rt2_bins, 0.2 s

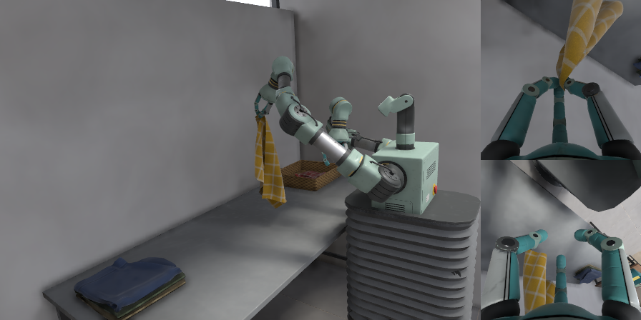R 299 10 1091, 0 22 -97, -12 97 22, 51, tips 0 -33 147, 28 17 147, -30 17 147. L 596 126 1320, 60 -9 -79, -65 51 -56, 0, tips 0 7 148, 6 -7 148, -4 -6 147. Base. Camera -322 1380 1492, 63 -74 -24, -77 -63 -8

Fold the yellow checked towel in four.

0 129 126 126 131 129 124 164 128 128 128 128 128 128 128 128 128 126 129 128 133 130 121 157 128 128 128 128 128 128 128 128 128 128 128 128
